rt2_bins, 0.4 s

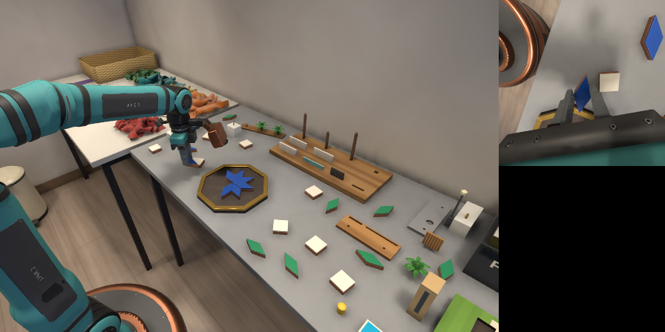R 445 361 65, -1 1 -100, 47 88 1, 28. Base. Camera 387 -508 637, 25 77 -59, 94 -35 -5

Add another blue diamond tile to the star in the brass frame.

0 169 74 128 127 128 135 199 128 128 128
